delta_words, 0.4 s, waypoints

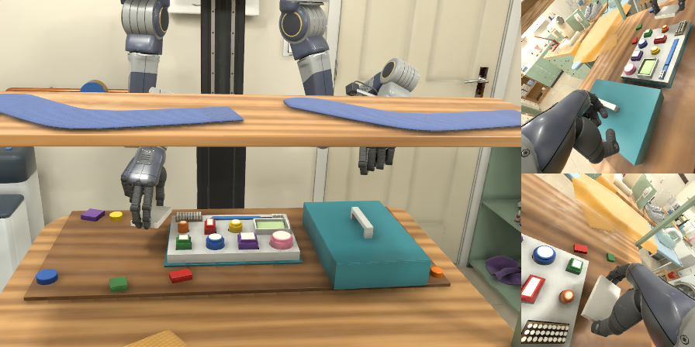R -215 461 958, 0 100 0, -19 0 -98, 78, tips 15 0 124, 24 93 125, 7 93 125, -10 41 57, -22 41 52. L 259 389 1050, 0 100 0, 48 0 88, 11, tips 18 -28 107, 17 -66 108, 6 -44 74, -10 -40 66, -21 -39 60. Base. Camera 541, 1 35 93, 100 -4 0

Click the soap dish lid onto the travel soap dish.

R right 43 up 4 away 5 ccw 18 close 15t501521500i500489500m499489499r499502498l500500500 L right 0 open 1t500500500i500500500m500500500r500500499l500500500 B500500500
